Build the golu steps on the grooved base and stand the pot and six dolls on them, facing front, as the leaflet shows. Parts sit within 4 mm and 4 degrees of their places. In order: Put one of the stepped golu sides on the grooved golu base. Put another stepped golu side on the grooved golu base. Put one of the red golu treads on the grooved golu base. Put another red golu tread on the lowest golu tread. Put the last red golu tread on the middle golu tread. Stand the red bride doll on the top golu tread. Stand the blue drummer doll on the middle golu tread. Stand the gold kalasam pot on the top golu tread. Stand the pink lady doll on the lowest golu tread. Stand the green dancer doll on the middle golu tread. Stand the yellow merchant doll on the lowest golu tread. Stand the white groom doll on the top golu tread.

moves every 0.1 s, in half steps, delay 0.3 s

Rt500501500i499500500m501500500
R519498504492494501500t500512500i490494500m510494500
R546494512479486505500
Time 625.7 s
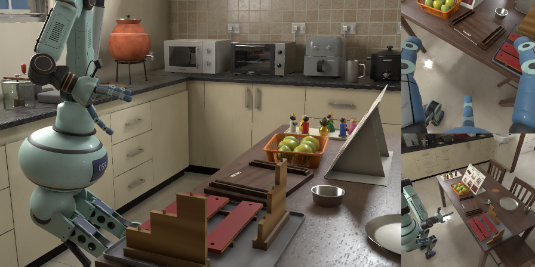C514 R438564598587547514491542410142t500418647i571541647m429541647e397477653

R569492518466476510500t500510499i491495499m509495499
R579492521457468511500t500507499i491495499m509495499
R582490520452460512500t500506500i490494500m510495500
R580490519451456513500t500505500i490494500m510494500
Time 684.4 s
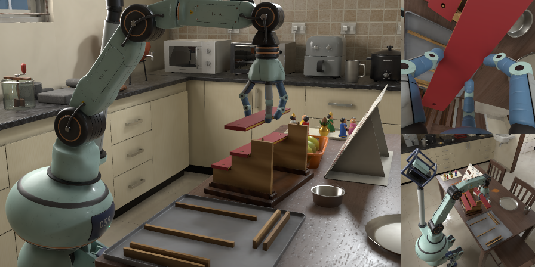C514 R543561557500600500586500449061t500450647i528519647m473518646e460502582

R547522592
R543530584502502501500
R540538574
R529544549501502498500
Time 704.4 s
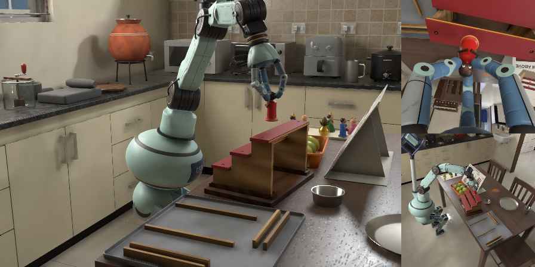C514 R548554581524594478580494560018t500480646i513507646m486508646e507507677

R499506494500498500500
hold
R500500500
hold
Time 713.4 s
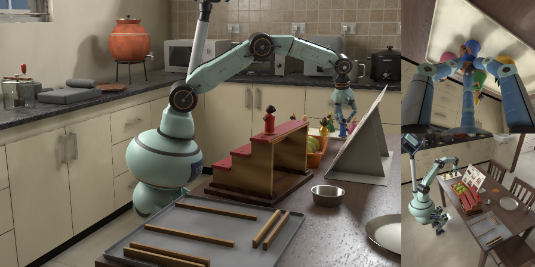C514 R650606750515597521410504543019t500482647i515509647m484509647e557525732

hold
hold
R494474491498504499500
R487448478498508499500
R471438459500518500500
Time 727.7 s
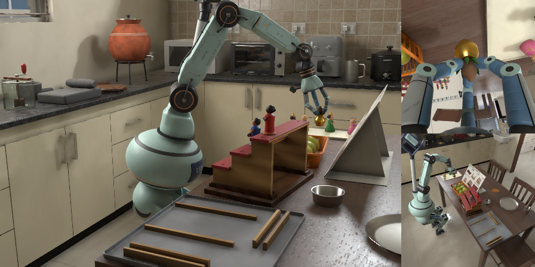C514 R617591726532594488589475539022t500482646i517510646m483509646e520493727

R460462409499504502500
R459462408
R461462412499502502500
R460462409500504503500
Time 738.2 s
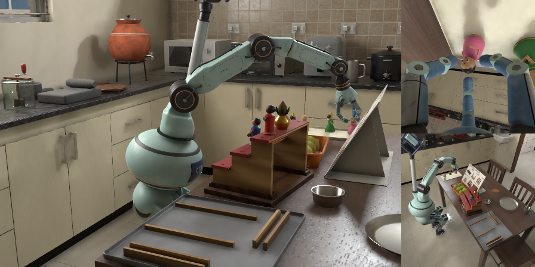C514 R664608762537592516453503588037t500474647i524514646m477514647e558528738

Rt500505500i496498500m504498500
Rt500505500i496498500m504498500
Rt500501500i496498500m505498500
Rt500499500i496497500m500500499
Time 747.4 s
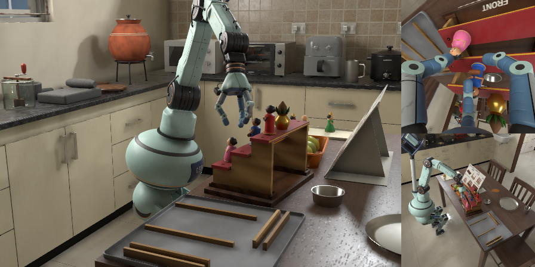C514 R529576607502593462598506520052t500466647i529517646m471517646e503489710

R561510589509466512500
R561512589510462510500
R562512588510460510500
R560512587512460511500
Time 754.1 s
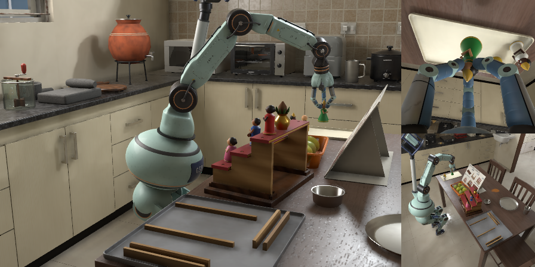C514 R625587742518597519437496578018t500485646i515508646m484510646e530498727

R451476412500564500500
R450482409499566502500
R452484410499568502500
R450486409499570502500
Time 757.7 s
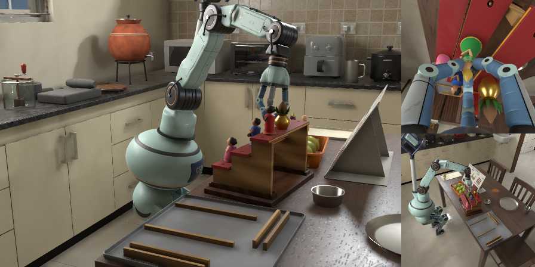C514 R551573610484597481573498432018t500485647i514508646m483510646e515499694

R500504500
R500498500
hold
Rt499509496m512493494
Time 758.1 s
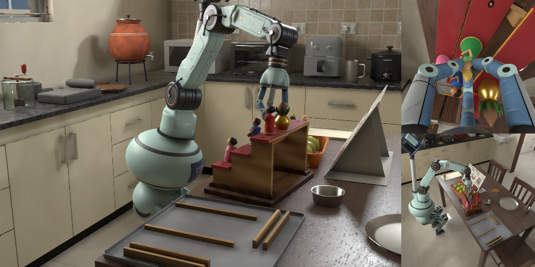C514 R551574610484597481573498432018t500485647i514508646m483509646e516499694

R500500500
hold
hold
Rt499505498i495497498m507496497
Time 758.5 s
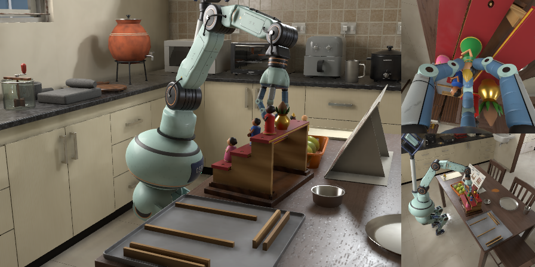C514 R551573610484597481573498432018t500485647i514508646m484510646e516499694

Rt500501500i499499500m501499500
Rt500498500i501501500m498501500
Rt500496500i503502500m497502500
Rt500491499i507504499m494504499
Rt500491500i508504500m493504500
Rt500494500i506503500m497502500
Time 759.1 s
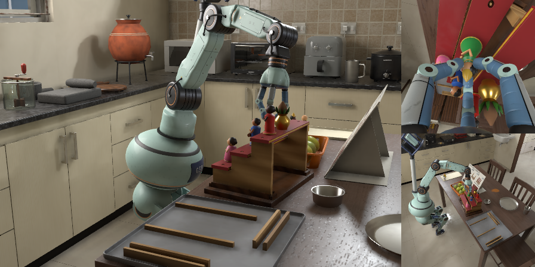C514 R551573610484597481573498432023t500482647i516509647m481511647e516499694

hold
hold
hold
R505474511t500492500i506504500m494503500
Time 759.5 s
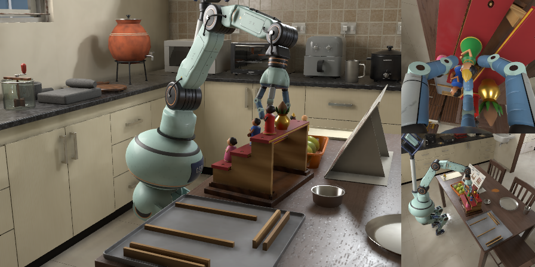C514 R551573610484597481573498432038t500474647i523513647m477514647e516499694

R509450524
R519450551498502499500
R528464577500504497500
R533476594500504497500
R533484596498506496500
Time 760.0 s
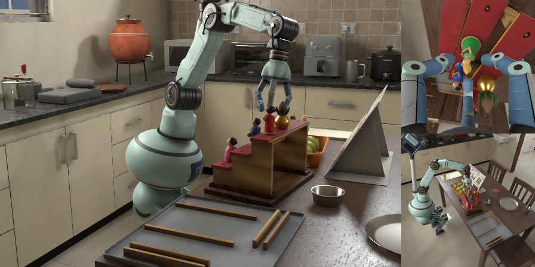C514 R554565616485597480573498431051t500466647i528517647m471516647e514497699

R533490596498508496500
R533494596498508496500
R533502596499508494500
R534508599498508493500
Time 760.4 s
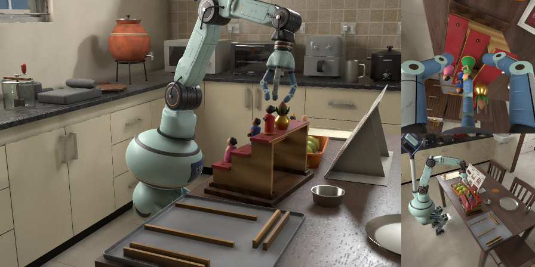C514 R561561637486597479569494428052t500466647i529517647m471517647e510491712

R532512598498508493500
R533514596498508493500
R535518595499510494500
R533522594499510494500
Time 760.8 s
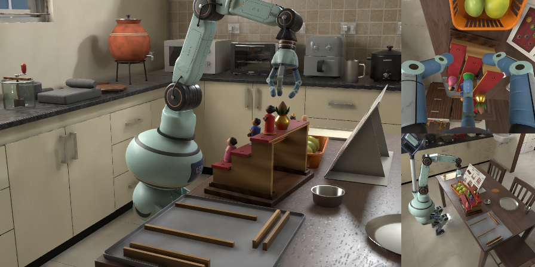C514 R569563658489597476565489425052t500466647i529517647m471517647e505487721

R533522596499510492500
R532520598497510490500
R532522598498510493500
R535522595498510493500
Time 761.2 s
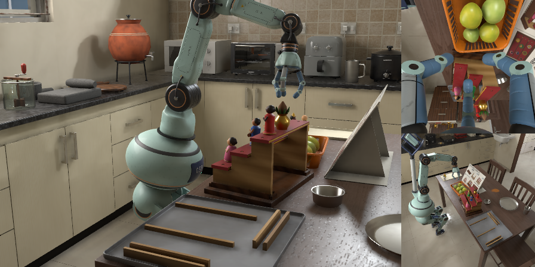C514 R576567679492596474558484420052t500466647i529517647m471517647e502486724

R536522596499512492500
R533522596499512492500
R532522598499510492500
R533522596499510492500
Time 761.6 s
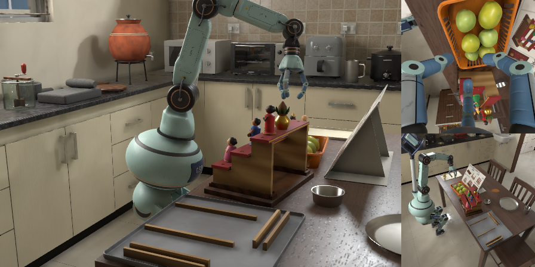C514 R584571700495596471550478416052t500466647i529517647m471517647e504487725

R535522595499510492500
R535522595498510493500
R533524596498510493500
R533526596499508492500
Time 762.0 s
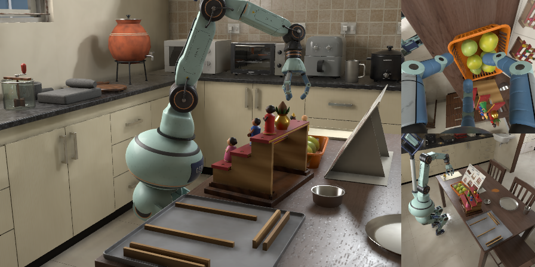C514 R591576722498595469542473413052t500466647i529517647m471517647e511489728

R531530592499508492500
R532534595500508493500
R531536592499508494500
R533536591498508493500
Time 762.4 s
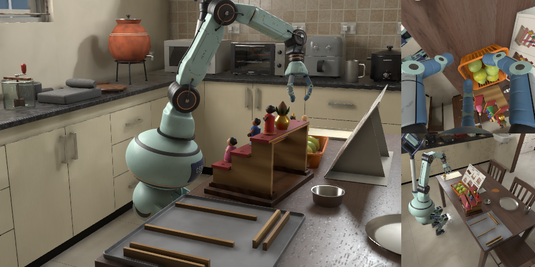C514 R598582743501594467534468412052t500466647i529517647m471517647e521493735

R531538590499506492500
R531540590500506493500
R530538587499506494500
R528536583501506496500
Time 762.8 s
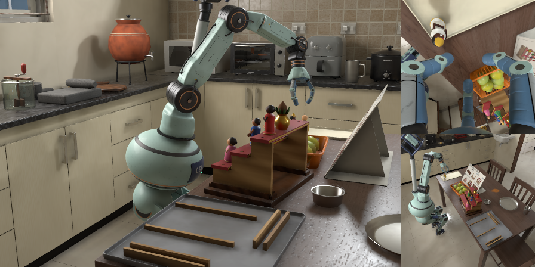C514 R606590763504593465527465410052t500466647i529517647m471517647e532501745

R524532572501504496500
R519526556
R510512530
R503504510501500498500
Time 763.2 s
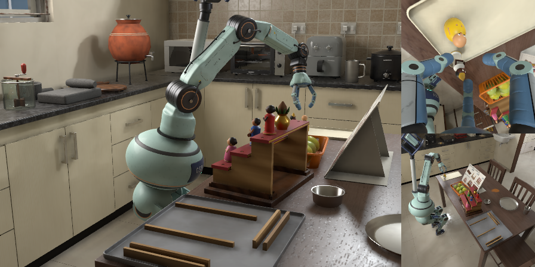C514 R612597781505593464522464409052t500466647i529517647m471517647e541511757

R500500500
hold
R501502498t500505500i496497500m504498500
R503518492
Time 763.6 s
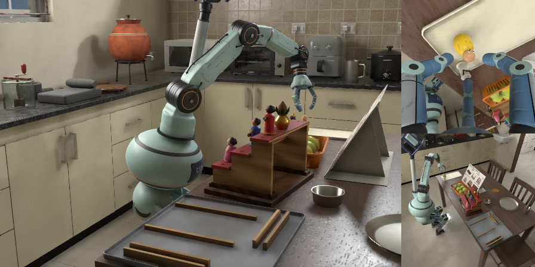C514 R613599785506593464521464409052t500466647i529517647m471517647e543514760

R503536485t500505500i496497500m504498500
R503540482t500505500i496498500m504497500
R503534485t500505500i496498500m504497500
R504526488t500505500i496498500m504497500
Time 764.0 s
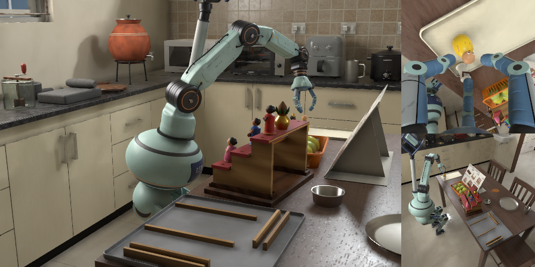C514 R614603783506593464521464409043t500471647i526515647m474515647e544515759

R503518492t500505500i496498500m505498500
R500510497t500505500i496498500m505498500
Rt500505500i496498500m505498500
R500500500t500505500i496497500m504497500
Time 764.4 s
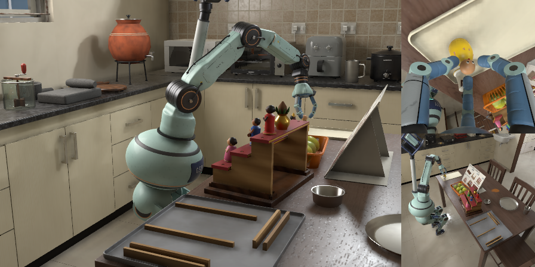C514 R615609781506593464521464409032t500477647i521512647m479512647e545516759

Rt500503500i496497500m504497500
Rt500502499i499499499m502499499
Rt500505497i495497497m506497497
Rt500509496i491495495m510494495
Rt500510496i489494495m512493494
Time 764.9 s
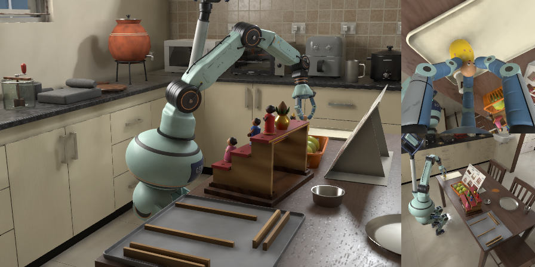C514 R614609781506593464521464409024t500481647i518510647m483510648e545516759

Rm511493494
hold
hold
R498470496
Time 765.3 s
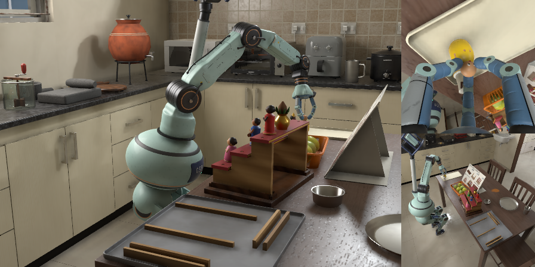C514 R614610781506593464521464409021t500482646i517509646m484510647e545516759

R497442488500496500500
R489440455500488500500
R482452423499480502500
R478464405499476502500
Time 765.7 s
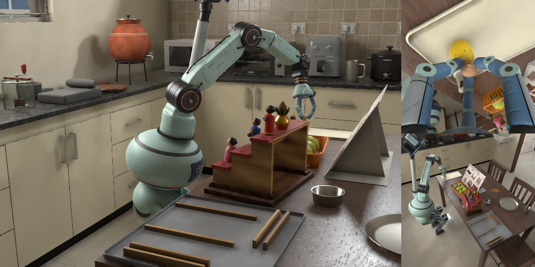C514 R614605780506593464522464409021t500482647i517509646m484510646e543513757

R476472401500472500500
R473478401500470500500
R473480401500468500500
R471480401499466502500
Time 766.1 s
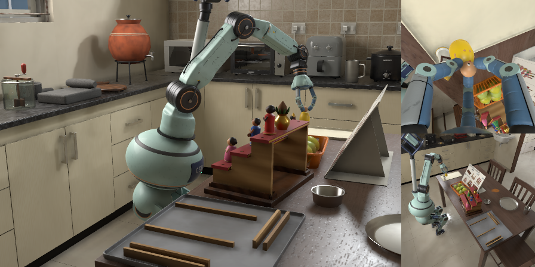C514 R610596763511593466536464414021t500482647i517509646m484510646e532501744

R466480401497462500500
R463480401498460499500
R461478404500460500500
R460480406499460502500
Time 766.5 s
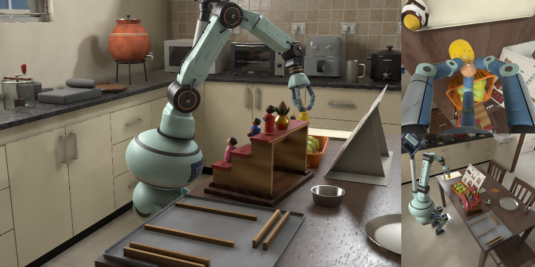C514 R604592741520593470557464426021t500482647i517509646m484510646e518492732

R458480405499458502500
R457480406499456502500
R453480406497456500500
R450482409497456500500
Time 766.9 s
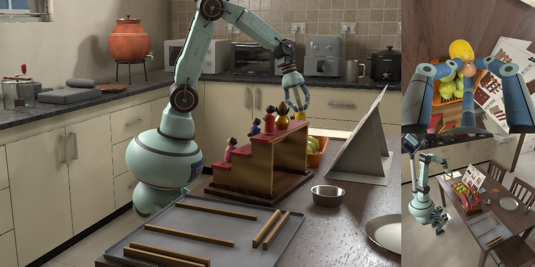C514 R596588720529593478577464447021t500482647i517509646m484510646e501486726

R447482407499454502500
R446482411499454502500i489496495m510492494
R444482414499454502500
R441482415499454502500
